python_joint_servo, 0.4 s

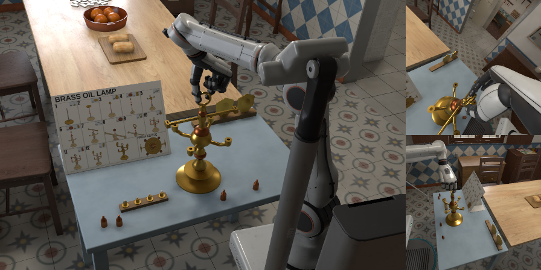R joints -32 9 86 -66 111 67, 548 180 1127, -3 12 -99, 34 -93 -12, 7, tips 21 44 176, 29 88 178, 8 57 91, -14 54 84, -30 54 77. Torso joints 462. Camera -686 578 1975, 75 -24 -62, -27 -96 5
arm.servo_j([-0.554, 0.152, 1.498, -1.147, 1.940, 1.164])
arm.gripper.move(0.007)
arm.move_thumb(0.021, 0.044, 0.176)
arm.move_index(0.029, 0.088, 0.178)
arm.move_middle(0.008, 0.057, 0.091)
arm.move_ring(-0.014, 0.054, 0.084)
arm.move_little(-0.030, 0.054, 0.077)
torso.move(0.462)

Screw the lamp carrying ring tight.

arm.servo_j([-0.554, 0.189, 1.451, -1.185, 2.041, 1.212])
arm.gripper.move(0.000)
arm.move_thumb(0.035, 0.049, 0.175)
arm.move_index(0.027, 0.088, 0.178)
arm.move_middle(0.008, 0.058, 0.091)
arm.move_little(-0.030, 0.054, 0.078)
